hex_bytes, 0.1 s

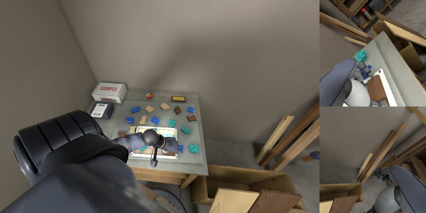R 559 298 24, 0 100 0, 64 0 77, 96, tips 15 -12 123, 21 106 124, 4 106 125, -13 107 122, -28 104 102. L 61 701 250, 0 100 9, -100 0 -1, 41, tips 15 -8 125, 15 -83 125, 6 -45 63, -10 -43 55, -22 -42 51. Head 40 50. Camera 736, 0 77 64, 100 0 0

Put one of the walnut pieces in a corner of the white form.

8008008008008008000008008008008008008008008008008008008008008008007F28007A78008008009498008008007FF81280080080784D80181584180280D82E800800
